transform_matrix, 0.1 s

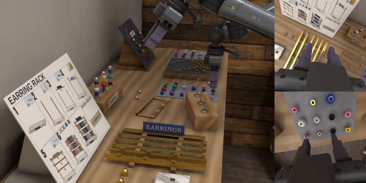R 182 -147 62, -1 0 -100, -13 -99 0, 54. L 430 302 340, 57 8 -82, 14 -99 0, 40. Base. Camera 364 1515 655, 8 -93 -36, -100 -9 1
right matrix: 0.992 -0.127 -0.009 0.182 -0.127 -0.992 0.001 -0.147 -0.009 0.000 -1.000 0.062; gripper: 0.054
left matrix: 0.813 0.141 0.565 0.430 0.118 -0.990 0.077 0.302 0.570 0.004 -0.821 0.340; gripper: 0.040
base: 0.000 0.000 0.000

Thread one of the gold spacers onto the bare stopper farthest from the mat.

right matrix: 0.992 -0.126 -0.002 0.182 -0.126 -0.992 0.004 -0.145 -0.003 -0.004 -1.000 0.046; gripper: 0.020
left matrix: 0.813 0.141 0.565 0.430 0.118 -0.990 0.076 0.302 0.570 0.005 -0.821 0.340
